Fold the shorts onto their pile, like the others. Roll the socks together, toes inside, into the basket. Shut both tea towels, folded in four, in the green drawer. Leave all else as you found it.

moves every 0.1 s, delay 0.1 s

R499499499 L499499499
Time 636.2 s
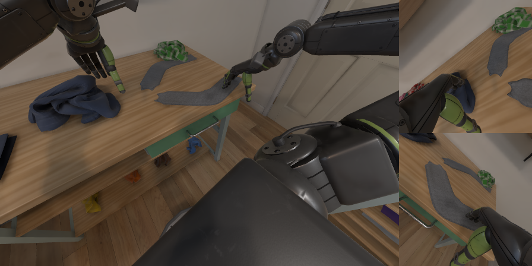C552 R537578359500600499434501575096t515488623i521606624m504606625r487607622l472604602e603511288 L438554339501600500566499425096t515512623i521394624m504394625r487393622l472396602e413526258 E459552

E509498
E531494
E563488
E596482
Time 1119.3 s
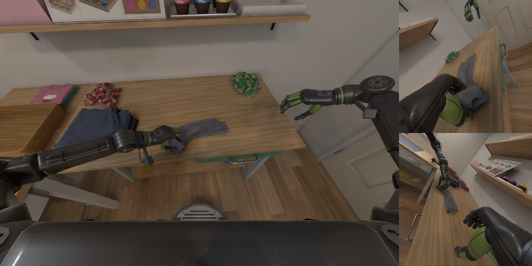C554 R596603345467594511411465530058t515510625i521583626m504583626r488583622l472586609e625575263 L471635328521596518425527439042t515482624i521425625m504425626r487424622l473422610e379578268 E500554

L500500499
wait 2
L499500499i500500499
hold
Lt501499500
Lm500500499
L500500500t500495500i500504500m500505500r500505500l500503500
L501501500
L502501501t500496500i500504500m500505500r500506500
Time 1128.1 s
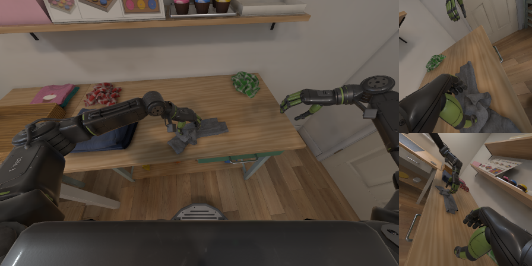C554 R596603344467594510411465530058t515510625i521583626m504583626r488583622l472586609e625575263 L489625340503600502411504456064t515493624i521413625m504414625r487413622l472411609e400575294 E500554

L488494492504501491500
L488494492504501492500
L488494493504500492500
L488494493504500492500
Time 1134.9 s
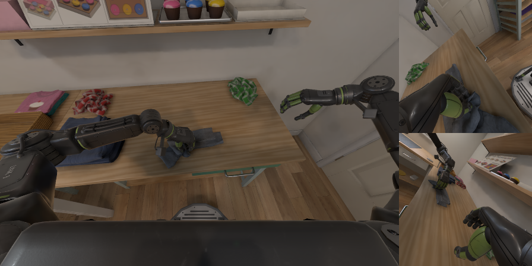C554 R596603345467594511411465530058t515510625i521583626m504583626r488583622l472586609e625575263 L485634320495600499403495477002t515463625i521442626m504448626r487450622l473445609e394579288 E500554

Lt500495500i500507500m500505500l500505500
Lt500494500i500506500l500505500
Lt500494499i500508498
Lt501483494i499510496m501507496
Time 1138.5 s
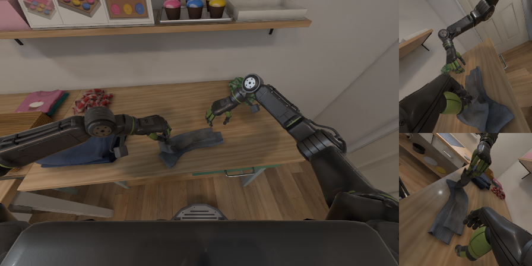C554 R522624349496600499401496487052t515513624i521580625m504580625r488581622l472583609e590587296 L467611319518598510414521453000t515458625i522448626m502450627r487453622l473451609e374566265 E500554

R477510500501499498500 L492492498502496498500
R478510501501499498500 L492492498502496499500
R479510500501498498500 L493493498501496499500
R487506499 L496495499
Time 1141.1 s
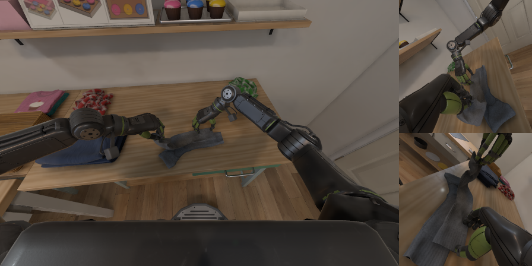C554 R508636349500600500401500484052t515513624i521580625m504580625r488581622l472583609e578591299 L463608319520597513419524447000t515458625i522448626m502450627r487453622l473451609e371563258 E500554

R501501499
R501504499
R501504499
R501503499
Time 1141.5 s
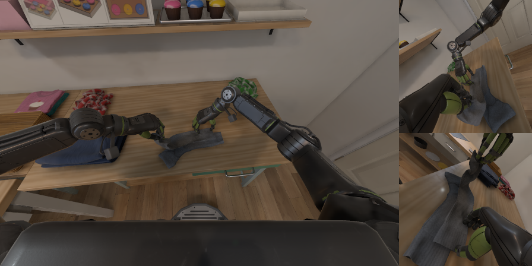C554 R508637349500600500401500484052t515513624i521580625m504580625r488581622l472583609e578591299 L463608319520597513419524447000t515458625i522448626m502450627r487453622l473451609e371563258 E500554

R501503499
hold
Rm500501501
hold
Ri500501500
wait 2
Rt500502500i500499500m500500501r500499500
Rt500505500i500495500m500495500r500495500l500496500
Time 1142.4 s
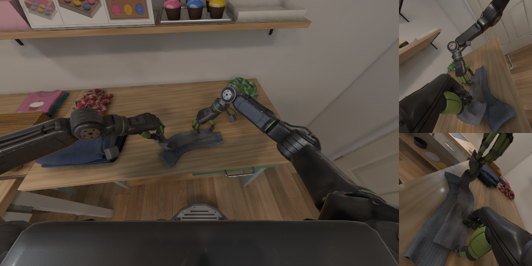C554 R507637350500600500401500484052t515513624i521580625m504580625r488581622l472583609e578591299 L463608319520597513419524447000t515458625i522448626m502450627r487453622l473451609e371563259 E500554

hold
Rt500505500i500495500m500495500r500495500l500496500
Rt500505500i500495500m500495500r500495500l500496500
Rm500495500r500495500l500496500
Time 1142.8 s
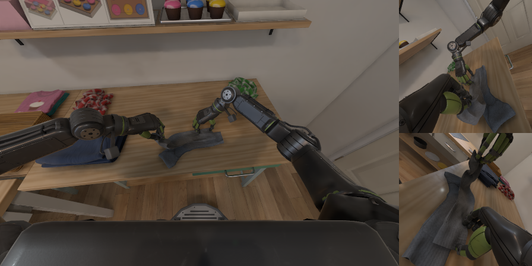C554 R507637350500600500401500485044t515516624i521575625m504575625r488575622l472578609e578591299 L463608319520597513419524447000t515458625i522448626m502450627r487453622l473451609e372563258 E500554

Rt500504500i500495500m500495500r500495500l500496500
Rt500505500i500495500m500495500r500495500l500495500
Rt500505500i500495500m500495500r500495500l500495500
R502502499t500505500i500495500m500496500r500495500l500495500
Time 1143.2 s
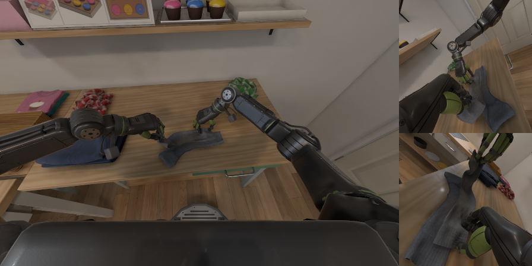C554 R507637350500600500401500485034t515520625i521570625m504568625r488569622l472572609e578591299 L463608319520597513419524447000t515458625i522448626m502450627r487453622l473451609e372563259 E500554

Rt500506500i500495500m500496500r500495500l501494500
Rt500506500i500495500m500496500r500495500l501494500
R501503498t500506500i500495500m500496500r500495500l500494500
Rt500507500i500495500m500496500r500495500l500495500
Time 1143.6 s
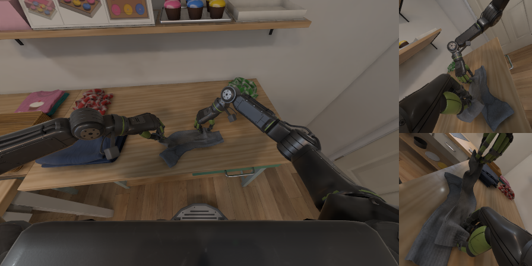C554 R508637350500600500401500485024t515525625i521564625m504563625r488562622l473565609e578591299 L463608319520597513419524447000t515458625i522448626m502450627r487453622l473451609e372563258 E500554

Rt500507499i500495500m500496500r500495500l500494500
R502502498t500507499i500494500m500496500r500495500l500494500
Rt500506500i500494500m500496500r500495500l500494500
Rt500505500i500494500m500496500r500495500l500494500
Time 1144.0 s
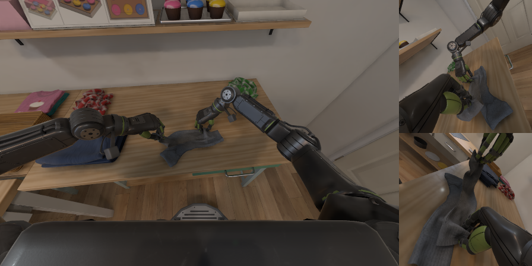C554 R507637350500600500401500485011t515532624i521558626m504558625r488556622l472557610e578591299 L463608319520597513419524447000t515458625i522448626m502450627r487453622l473451609e372563258 E500554

R502503499t500505500i500493499m500496500r500495500l500494500
Rt500506499i500493499m500496500r500494500l500494500
Rt500506500i500494499m500496500r500495500
Rt500507500i500494499m500495500
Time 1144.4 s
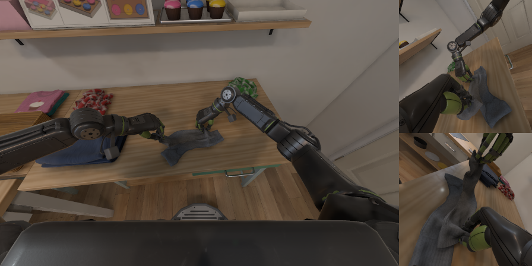C554 R507637350500600500401500485003t515535625i521553626m504553625r487549622l472550610e578591299 L463608319520597513419524447000t515458625i522448626m502450627r487453622l473451609e372563259 E500554

Rt500502499i500498499m500495500
R502503498m500494499
Rt501515496i499492498m500497498
Rt503528491i498486495m500495497
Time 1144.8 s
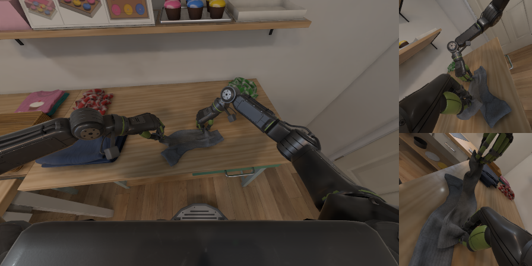C554 R507637350500600500401500484002t515534625i522552626m504550626r488547622l472549610e578591299 L463608319520597513419524447000t515458625i522448626m502450627r487453622l473451609e372563259 E500554

Rt504539483i497480492m500492495
Rt505539481i498479490m501490494
R501502499i497478490
Rt505539481
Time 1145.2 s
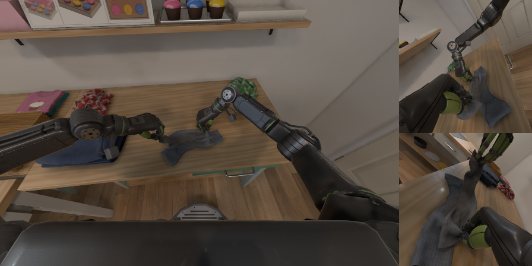C554 R508637350500600500401500485000t515538625i521552626m504551626r488547622l472549610e578591299 L463608319520597513419524447000t515458625i522448626m502450627r487453622l473451609e371563258 E500554

Rt505538481
R501503498
hold
R501502498
hold
hold
R501503498
hold
hold
R501502498
hold
R501503498
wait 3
R501502498
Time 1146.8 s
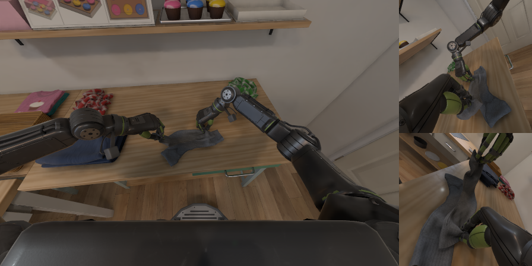C554 R508637350500600500401500485000t515538625i522552626m505552626r488547622l472549610e578591299 L463608319520597513419524447000t515458625i522448626m502450627r487453622l473451609e371563258 E500554

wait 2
R503498498499499501500
R504494498499499503500
R505490498500500503500 L500498499
R504488498500500503500
R504488498499500504500 L500497498500500499500
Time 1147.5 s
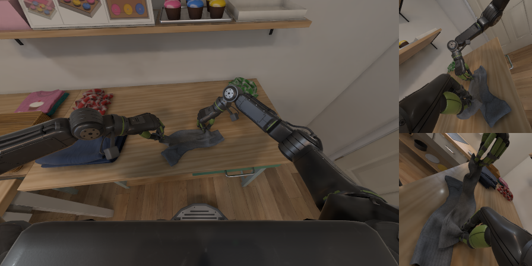C554 R509635349497600499401497484000t515538625i522552626m505552626r488547622l472549610e579591298 L463608319520597513419524447000t515458625i522448626m502450627r487453622l473451609e371562258 E500554

R505488498499499504500
R507488497499499504500 L499499498
R509488497500500504500 L499499497
R511488496499500504500 L499499497
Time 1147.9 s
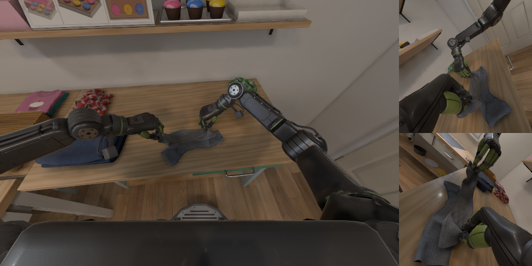C554 R510630349492600498402492483000t515538625i522552626m505552626r488547622l472549610e582590298 L463607319521597513419525447000t515458625i522448626m502450627r487453622l473451609e371562257 E500554

R511488496499500505500 L499499497
R511487496499500505500 L499499497
R510489496499500504500 L499499497
R506492497
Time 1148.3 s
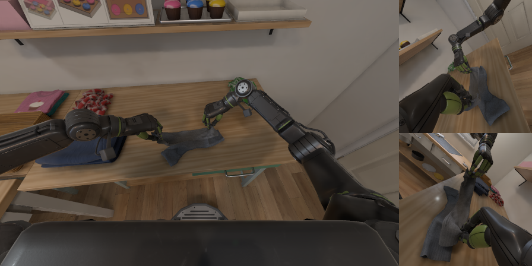C554 R514625347485599497403485484000t515538625i522552626m505552626r488547622l472548610e586591296 L462607318521597513419525447000t515458625i522448626m502450627r487453622l473451609e370561256 E500554

R503497499500500501500
hold
hold
hold
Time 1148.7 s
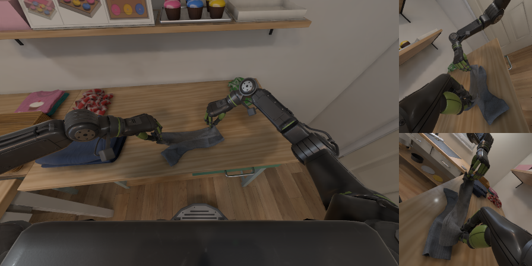C554 R516623347483598497403482484000t515538625i522552626m505552626r488547622l472548610e588591295 L461607318521597513419525447000t515458625i522448626m502450627r487453622l473451609e370561255 E500554

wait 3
R500502495500499502500 L498499496500499501500
R500505492500499504500 L496500493500498501500
R501507490500499504500 L495500491500497501500
R501506491499498504500 L495500491
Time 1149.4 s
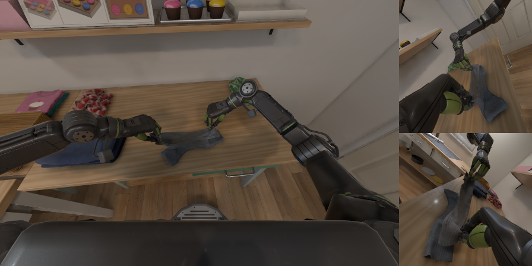C554 R515625345480598496404480483000t515538625i522552626m505552626r488547622l472548610e588592293 L460607317520597513420524446000t515458625i522448626m502450627r487453622l473451609e370560254 E500554

R500507494499498504500 L496501494500499500500
R499509497499498503500 L499502497
R499510499500499502500 L500502499
R499509500500499502500 L500502499
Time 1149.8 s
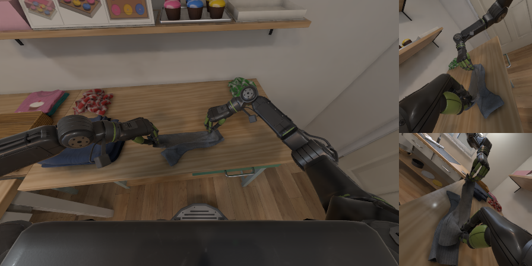C554 R515628343475597495405474481000t515538625i522552626m505552626r488547622l472548610e588595292 L458608315519597514421524444000t515458625i522448626m502450627r487453622l473451609e369559251 E500554

R499508499500499503500 L500502498
R499508498499499503500 L501502498
R499508498499499502500 L501502498
R499507499500499502500
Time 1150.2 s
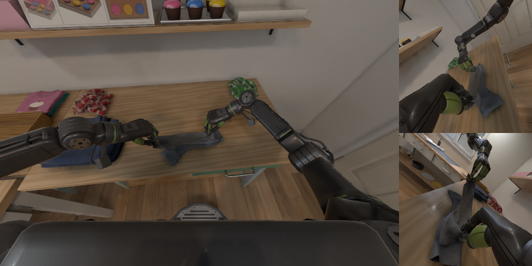C554 R514632343472596493407471480000t515538625i522552626m505552626r488547622l472548610e587597291 L458609314520597514421524444000t515458625i522448626m502450627r487453622l473451609e369559250 E500554

R499505499 L500500499
hold
hold
hold
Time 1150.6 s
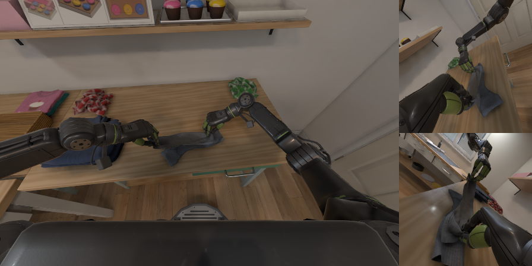C554 R513635343470595493407469479000t515538625i522552626m505552626r488547622l472548610e586598290 L458610314520597514421524444000t515458625i522448626m502450627r487453622l473451609e369559250 E500554

R502498500
Rt503530486i497484493m499494496r499504500l499504500
R503498500500499500500t501506496i499503499m499509499r499517501l498514501
R503498499t500482500i500520500m499522500r499525501l499526501
R502497499t502475500i502523499r500525500l501525500
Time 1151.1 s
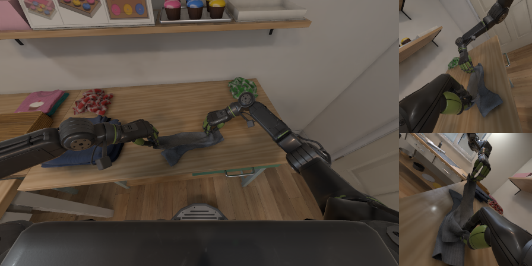C554 R514634343470595493407469478008t515537624i520559626m504562625r486563623l470563611e586598291 L458610314520597514421524444000t515458625i522448626m502450627r487453622l473451609e369559250 E500554

R502497500t501476500i501520499m500515500r501514499
R502497500t500490499i500509499m500508499r501507499l502508498
R502497499i500502500m500504500l501503499
R502497499
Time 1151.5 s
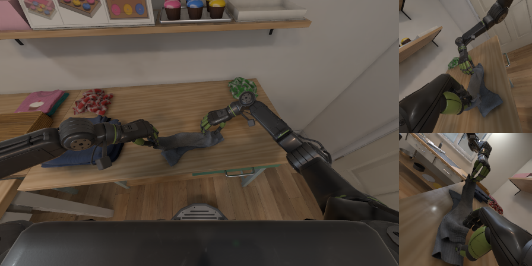C554 R514634343470595493407469478047t515516624i521578625m504577625r487577622l472579609e586597291 L458610314520597514421524444000t515458625i522448626m502450627r487453622l473451609e369559250 E500554

R503498500
R503498500
R502498499
R502497499
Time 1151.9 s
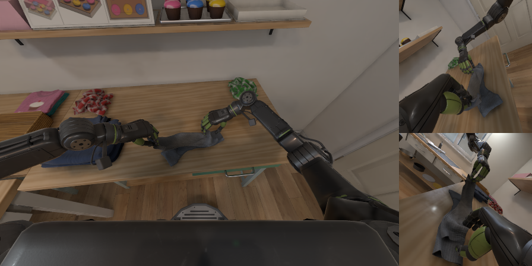C554 R515633344470595493407469478047t515515624i521578626m504578625r487578622l473580609e586597291 L458610314520597514421524444000t515458625i522448626m502450627r487453622l473451609e369559250 E500554

hold
hold
R501499499
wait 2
R503493499500503500500
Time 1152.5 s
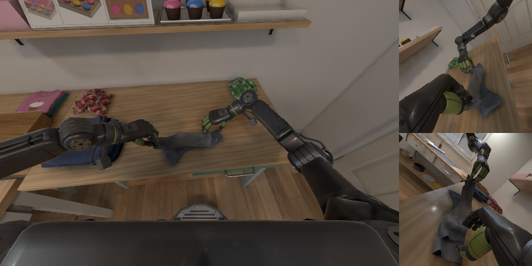C554 R515633344470595493407469478047t515515624i521578626m504578625r487578622l473580609e587597291 L458610314520597514421524444000t515458625i522448626m502450627r487453622l473451609e369559250 E500554

R504488498500506500500
R505486497500507500500
R505486497500507501500
R505486498501507501500e513496495
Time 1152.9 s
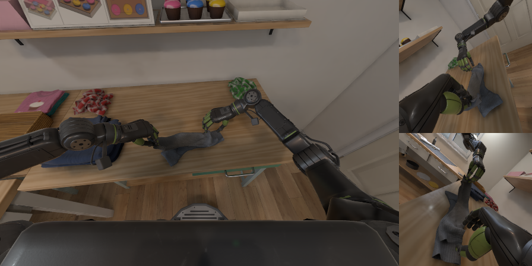C554 R517628343470595495406469486047t515515624i521578626m504578625r487578622l473580609e590597289 L458610314520597514421524444000t515458625i522448626m502450627r487453622l473451609e369559250 E500554

R505487498500507500500
R505486498500507500500
R505487498500506500500
R503492498500504500500
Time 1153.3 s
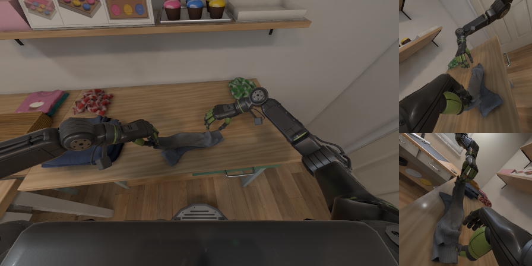C554 R519623343469595499405469496047t515515624i521578626m504578625r487578622l473580609e595595287 L458610314520597514421524444000t515458625i522448626m502450627r487453622l473451609e369559250 E500554

hold
hold
R501499499
R500498498500501500500t500506501i500495500m500495500r500495500l500495500
R495497491500506500500 L501499501501501500500
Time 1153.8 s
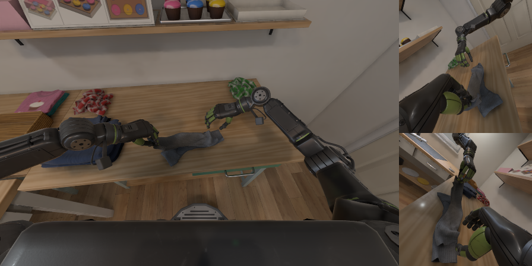C554 R519621343469595499405469498047t515516624i521577626m504577625r487578622l473580609e597595286 L458610314520597514421524444000t515458625i522448626m502450627r487453622l473451609e369559250 E500554

R489496484500511500500t500505500i500494500m500495500r500494500l500495500 L501498503501502500500
R485496480500513499500t500505500i500494500m500495500r500494500l500495500 L502497503500502500500
R485496480500514499500t500505500i500494500m500495500r500494500l500495500 L502497504500503500500
R485496480500514499500t500505500i500494500m500494500r500494500l500495500 L501498504500503500500
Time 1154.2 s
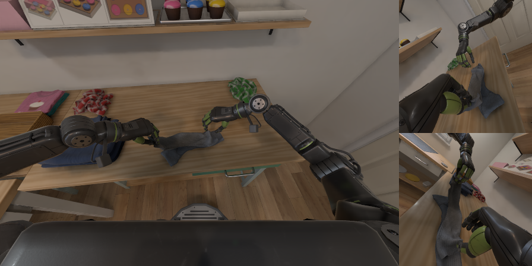C554 R514620337471596504405470513032t515523625i521569626m504570626r487570622l472573609e600596282 L458610316520597513419524446000t515458625i522448626m502450627r487453622l473451609e369560252 E500554

R485495480500514500500t500505500i500494500m500494500r500494500l500495500 L501498504500503500500
R485495480500514500500t500505500i500494500m500494500r500494500l500495500 L501498504500502500500
R486496480500514499500t500505500i500494500m500494500r500494500l500495500 L502498504501502500500
R485496480500514499500t500505500i500494500m500494500r500494500l500495500 L502498504501503500500
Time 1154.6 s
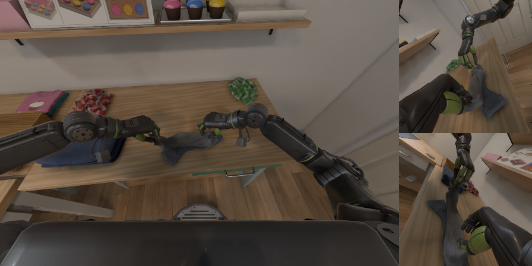C554 R506619327474596510411472535016t515530625i521561626m504562626r487561622l472565609e602599277 L459609318521597513417524450000t515458625i522448626m502450627r487453622l473451609e370561254 E500554

R484496481500513500500t500505500i500494500m500494500r500494500l500495500 L501498504500503500500
R482500484500512500500t500506500i500493500m500494500r500494500l500495500 L500498506500503500500
R481505488500511499500t500506500i500493500m500494500r500494500l500495500 L500497507500503500500
R479507489500510499500t500506499m500494499l500495500 L501497507500504500500
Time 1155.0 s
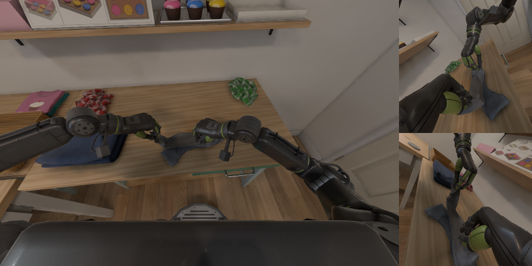C554 R500618322476596514417472549004t515536625i521554626m504555626r487555622l472560609e598604275 L459609321521597512415524454000t515458625i522448626m502450627r487453622l473451609e370562256 E500554

R479507489499509499500t500506499l500495500 L501498507500504500500
R479507489499509499500t500504499i500497499m500499500l501496500 L500498507500504500500
R479507489500509499500t501514495i499492497m500497499 L500497507500503500500
R479507488500509500500t502517493i499490496m501496498 L501497507501503501500
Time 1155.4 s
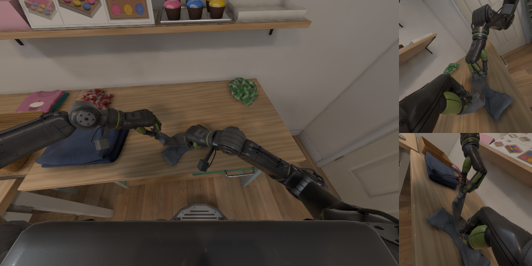C554 R490622317480597516425474561000t515540624i521551626m504551625r487551622l472554609e586612274 L459608324522597510412525459000t515458625i522448626m501450627r487453622l473451609e372563259 E500554

R480507488500509500500t501507498i499495498m500498499l500499500 L501497508501504500500
R480508488500509499500t501501500i500497499m500501500 L501497508500504500500
R480508490500509499500i500497499 L501497507500504500500
R481509497499507499500 L500497507500504500500
